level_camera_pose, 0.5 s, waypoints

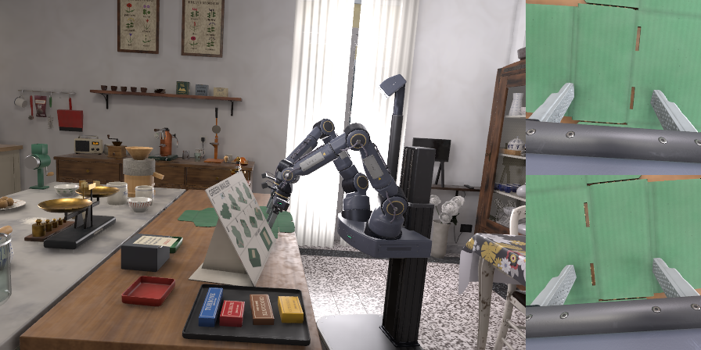R 54 439 1833, -34 94 0, 1 0 100, 100. L 53 438 1562, -34 94 0, 1 1 100, 100. Base. Camera 463, 1 15 99, 100 -6 0
R513610708466594500501500600100 L513609641466594500501501600100 B500500500

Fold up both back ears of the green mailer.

R519612708466594498494500600100 L523612641466594497495501600100
